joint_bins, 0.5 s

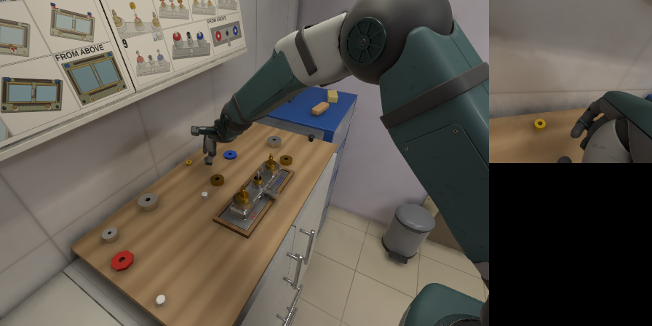R joints 22 41 91 7 30, 700 -233 102, 25 22 -94, 69 -72 1, 16, tips 17 25 106, 17 69 107, 7 44 74. Torso joints 582. Base. Camera 268 228 553, 43 -67 -61, -85 -52 -2

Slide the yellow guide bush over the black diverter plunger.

123 155 91 134 153 44 128 128 128 128 128 128 128 128 128 128 128 128 128
